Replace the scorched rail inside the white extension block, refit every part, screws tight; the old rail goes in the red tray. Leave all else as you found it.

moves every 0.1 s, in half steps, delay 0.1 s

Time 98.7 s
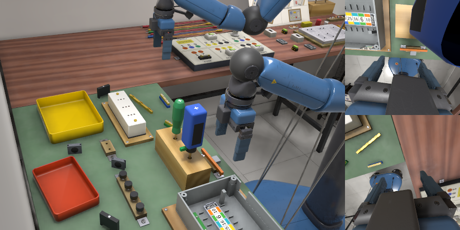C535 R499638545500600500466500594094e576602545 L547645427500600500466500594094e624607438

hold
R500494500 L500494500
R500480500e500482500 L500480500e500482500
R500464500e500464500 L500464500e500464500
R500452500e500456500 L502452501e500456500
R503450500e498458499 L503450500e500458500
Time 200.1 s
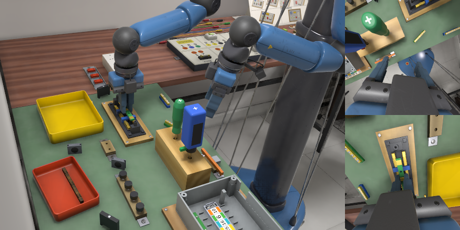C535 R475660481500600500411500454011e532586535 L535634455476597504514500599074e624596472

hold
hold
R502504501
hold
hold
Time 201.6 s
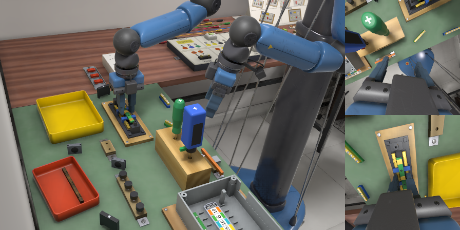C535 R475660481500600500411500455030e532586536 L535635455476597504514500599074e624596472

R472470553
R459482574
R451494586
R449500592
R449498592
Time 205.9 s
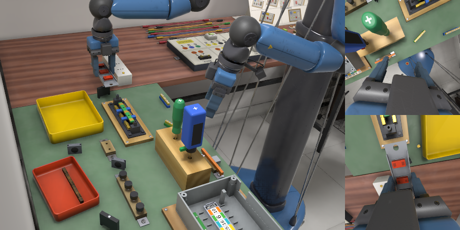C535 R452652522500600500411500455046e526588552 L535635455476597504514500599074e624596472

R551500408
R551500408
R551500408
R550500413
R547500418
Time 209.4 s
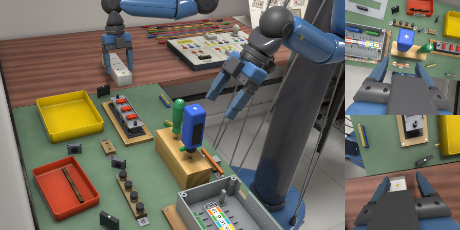C535 R463654537514595472411500454072e533593564 L537618431455587478455499589074e628593482

R480500589489502495500
R484502574491500496500
R487504552492500497500
R493502527
R497500508 L500500500
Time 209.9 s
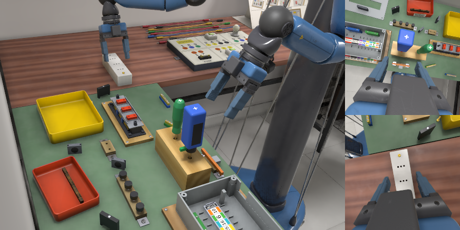C535 R457655559519590462411500455072e525589573 L537618431455587478455499589074e628593482

hold
hold
hold
hold
L502500501
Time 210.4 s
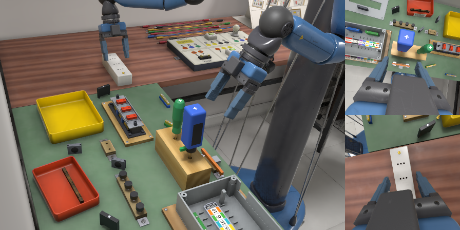C535 R457655560519591462411500455072e524589573 L537618431455587478455499589074e628593482

L503498502
hold
R501500498
hold
R500500500
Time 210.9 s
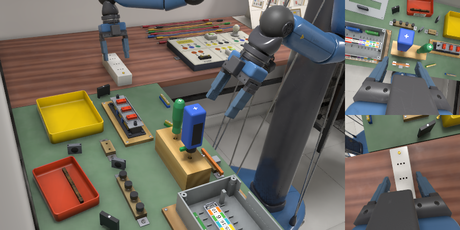C535 R457655559519591462411500455072e525589573 L537618431455587478455499589074e628593482

R500510500 L489508495
R500526500 L470524483
R500534500 L448538473
R497534500 L433548467
R497526500501500498460 L434546465
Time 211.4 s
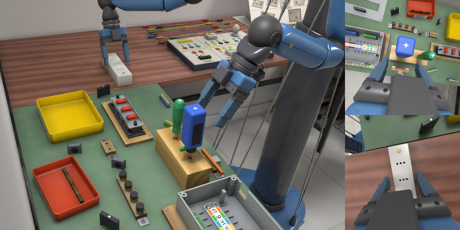C535 R457661560519590462411500455072e523588573 L529624427455587478455499589074e623595479

R500514500500500500460 L447538472
R503504500500500500460 L466524483499500502460
L486510492499500502460
R502498501500500500460 L498500499500500500460
R500498500500500500490
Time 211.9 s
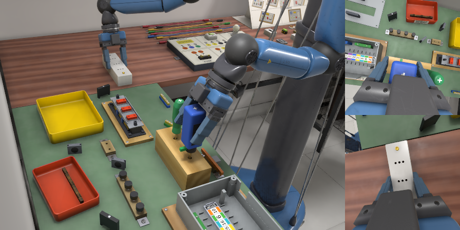C535 R457664559519590462411500455056e522587573 L518632421455587478455500589074e612598473

R498498499500500500490
R498498499500500500490 L500500500500500500460
L500500500500500500460
L501500498500500500490
L501500498500500500490
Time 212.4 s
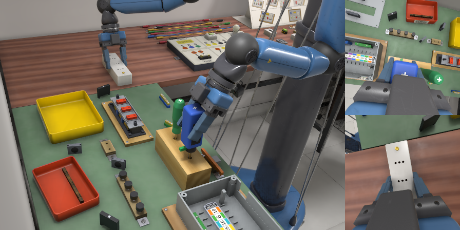C535 R457664559519590462411500455056e522587573 L518632421455587478455500589046e612598472

L500500500500500500490
hold
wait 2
R502474501 L501470498
R501446498 L501436498
R504424483 L500410500
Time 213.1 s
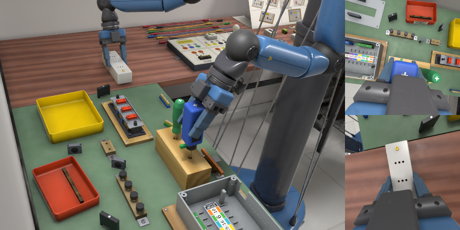C535 R457660559519591462411500455056e523588573 L518627421456587478455499589046e612598472

R510416465 L498398503499502502500
R517442436 L477402511499510502500
R522476407 L453418521500520500500
R524496394 L432446533500530500500
R522500393 L421472542500536500500
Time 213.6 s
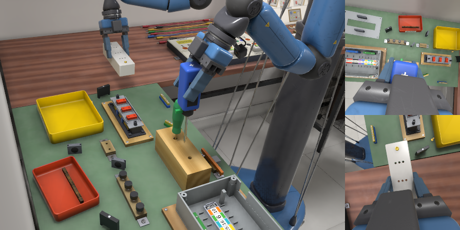C535 R461645543519591463411500455056e529591568 L511604425453587483465500594046e599599465

R525500393 L422488550500540500500
R526498395499500502500 L433494560500540500500
R527498397 L443502570500538500500
R526498395 L450510573500536503500
R525498397 L463514562500530503500
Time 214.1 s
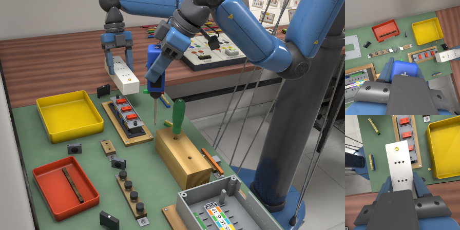C535 R468646513519591463411500455056e533592559 L492603441451587500501500600046e584597460

R525498397 L473514547500522500500
R523498396 L487508525500512500500
R522502400 L497502508
R518510424
R513516450
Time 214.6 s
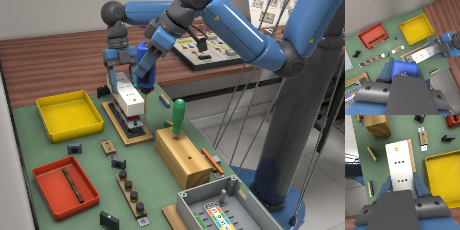C535 R474646485519591463411500455056e532590549 L487606449451587507514500599046e582597461

R507512476
hold
hold
hold
hold
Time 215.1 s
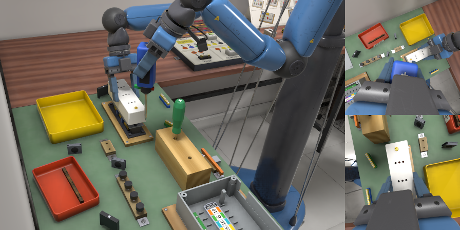C535 R475649480519591462411500455056e531589546 L487606449451587507514500599046e582597461

hold
L501496498
L501496498
hold
hold
R500512500
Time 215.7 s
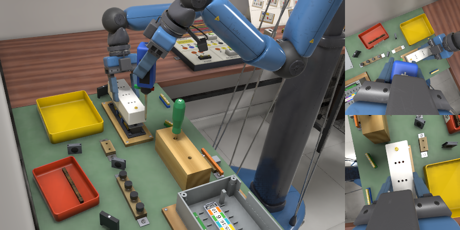C535 R475649480519591462411500455056e531589546 L487606449451587507514500599046e582597461

R501524498498500499500
R500528497
R498526499
R500520500
R500512500
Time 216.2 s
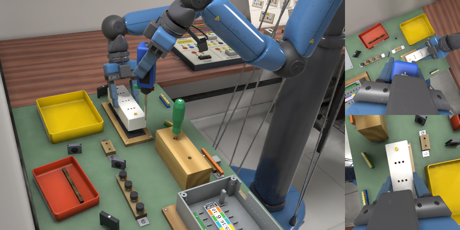C535 R475655480520590462411500455056e530588545 L487606449451587507514500599046e582597461

R500506500
R500502500
R502502501
R502502501
R500502500
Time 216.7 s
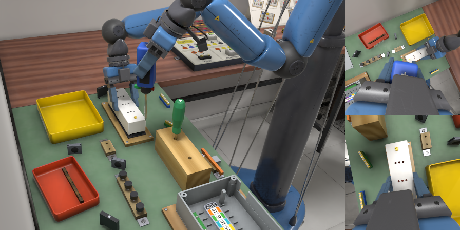C535 R475657480519590462411500455056e530588545 L487606449451587507514500599046e582597461

R500502500
hold
R502502501
R502502501
R502502501
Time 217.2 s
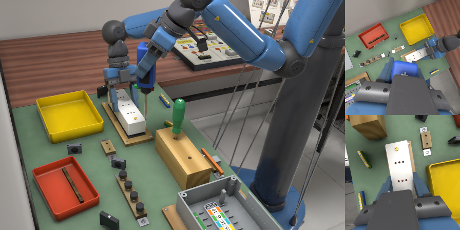C535 R475658480519590462411500455056e530588545 L487606449451587507514500599046e582597461

R502502501
R502504501
hold
hold
hold
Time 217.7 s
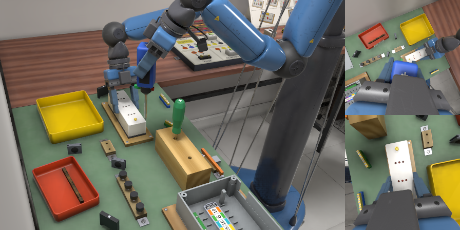C535 R475659480519590462411500455056e530588545 L487606449451587507514500599046e582597461

hold
R502492501
R502486501
R500486500
R500482500
hold
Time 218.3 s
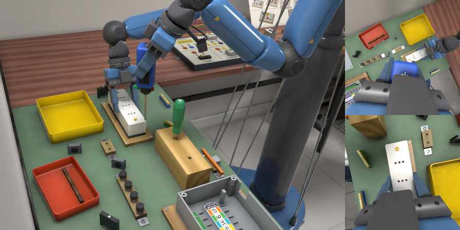C535 R475658480519591463411500455056e530588545 L487606448451587507514500599046e582597461

hold
hold
hold
hold
R501502498
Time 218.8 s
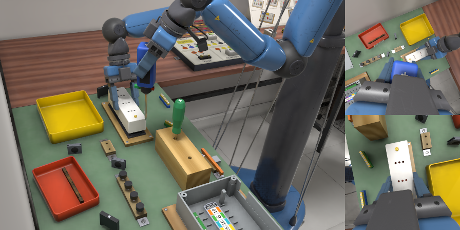C535 R475656480519590461411500455056e530588545 L487606449451587507514500599046e582597461

R501502498
R500502500
R500502500
R500502500
R500502500
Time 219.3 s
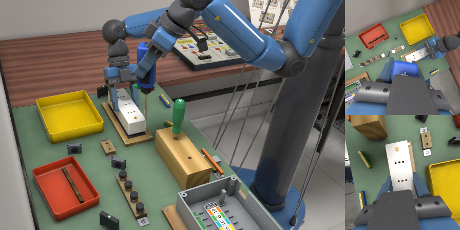C535 R475657480520590462411500455056e530588545 L487606449451587507514500599046e582597461

hold
R502502501
R502502501
R502502501
R502502501
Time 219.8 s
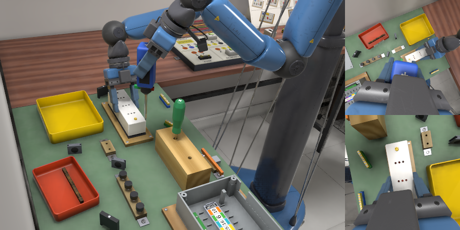C535 R475658480519590462411500455056e530588545 L487606449451587507514500599046e582597461

R502504501
hold
hold
hold
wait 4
R502492501
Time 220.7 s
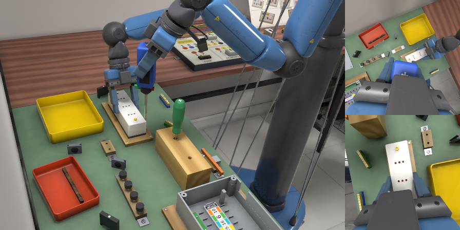C535 R475659480519590462411500455056e530588545 L487606449451587507514500599046e582597461

R502486501
R502484501
R500482500
R500482500
hold
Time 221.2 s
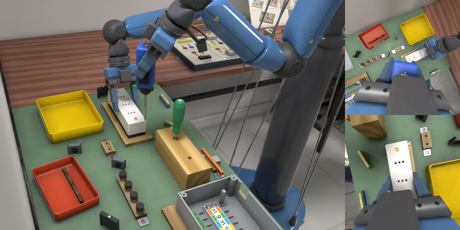C535 R475656480519591462411500455056e530589545 L487606448451587507514500599046e582597461

hold
hold
hold
hold
R500502500
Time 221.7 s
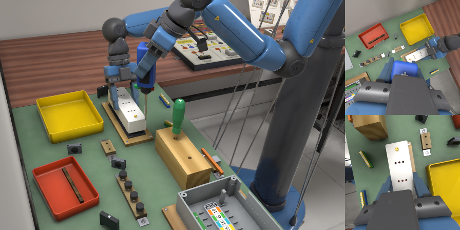C535 R475656480520590462411500455056e530588545 L487606449451587507514500599046e582597461

R503502500
R503502500
R500502500
R500502500
R500502500
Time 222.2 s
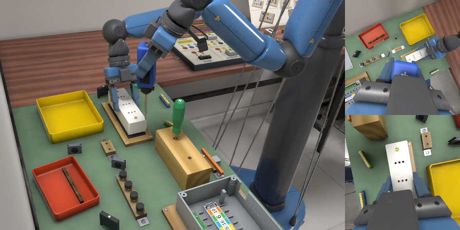C535 R475657480520590462411500455056e530588545 L487606449451587507514500599046e582597461

R500502500
R500502500
hold
R502502501
R500502503
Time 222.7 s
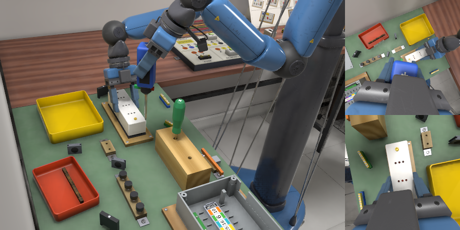C535 R475658480519590462411500455056e530588545 L487606449451587507514500599046e582597461

R500504503
hold
hold
hold
R502502501
R500506500498500499517
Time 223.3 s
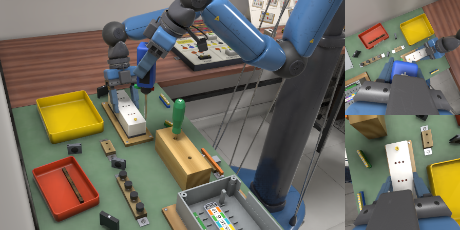C535 R475659480519590462411500455056e530588545 L487606449451587507514500599046e582597461

hold
R502502501
hold
hold
R500498500
R500496500
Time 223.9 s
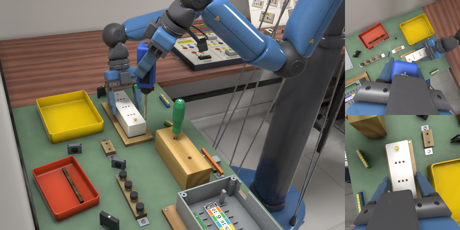C535 R475660480520590461411500455073e529588545 L487606449451587507514500599046e582597461

R500484500
R499472502
R495462507502510501500
R487458511503520502460
R481470516504528501460
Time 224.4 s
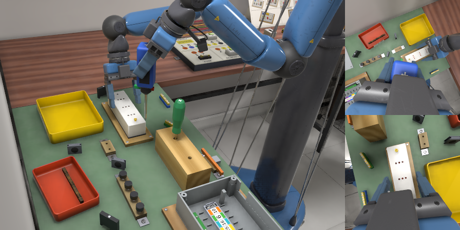C535 R474653481517590461408500460073e531589546 L487606449451587507514500599046e582597461

R476486520506534502460
R475496521506536502500
R475500521504536501460
R473502520504536501461
R475502521507536500500
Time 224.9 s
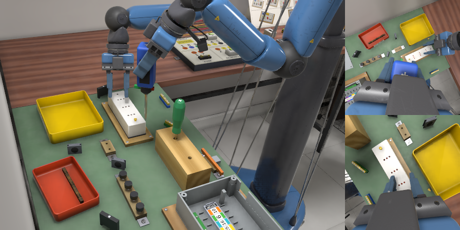C535 R467650486503592462400500492033e534591549 L487606449451587507514500599046e582597461

R476502523507536500500
R476500523506536499500
R476500523506536499500
R476500523506536499500
R476502523506536499500
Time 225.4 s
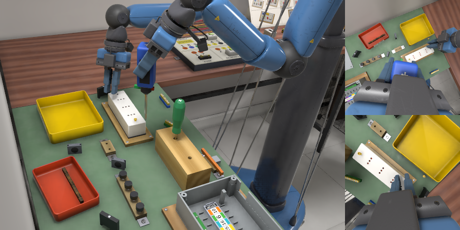C535 R460651493492594468404501526014e535592550 L487606449451587507514500599046e582597461

R476502523506536499500
R476500523507536497500
R476500523507536497500
R479500522504536498500
R479502522504536498500
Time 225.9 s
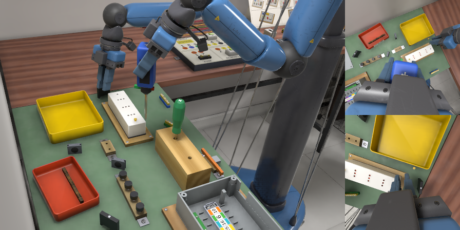C535 R454652499484596478419500558014e533591550 L487606449451587507514500599046e582597461

R478506521505536496500
R480508518503536495500
R484514516502536497500
R486520510502534497500
R491522506502528497500
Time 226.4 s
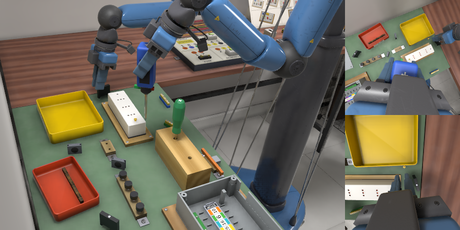C535 R448655504482597487444501583014e530589549 L487606449451587507514500599046e582597461

R496520502501520498500
R498512499502510501500
R500502500502504501500
hold
hold
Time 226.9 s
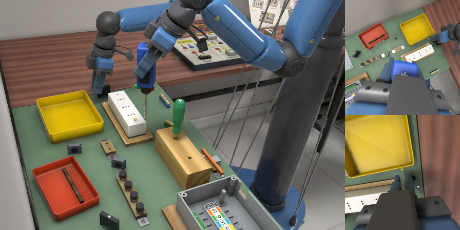C535 R447658504481598491455500589014e528588547 L487606449451587507514500599046e582597461

R497522498
R492544494
R492548494
R492542494
R497526498
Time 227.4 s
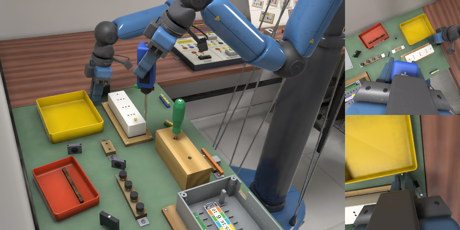C535 R446667503481598491455500589014e524585545 L487606449451587507514500599046e582597461

hold
hold
R500498500498500499486
R500498500
R500498500500500500500
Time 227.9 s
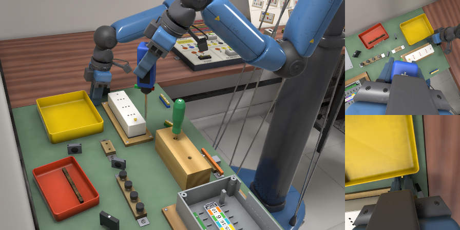C535 R445669503482598490455501589014e522584544 L487606449450587507514500599046e582597461

hold
hold
hold
hold
hold
R505472503500504500500
